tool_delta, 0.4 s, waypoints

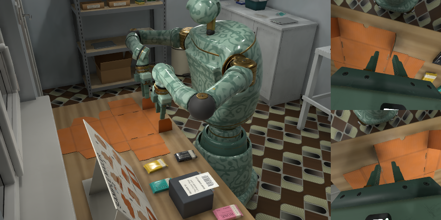R -103 731 1384, 8 98 -18, 39 -20 -90, 32. L -28 727 1200, -8 99 12, 38 14 -91, 39. Base. Camera 827, 0 51 86, 100 1 0

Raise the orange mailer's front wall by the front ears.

R523486504520497500526 L501509502485477502522 B500500500
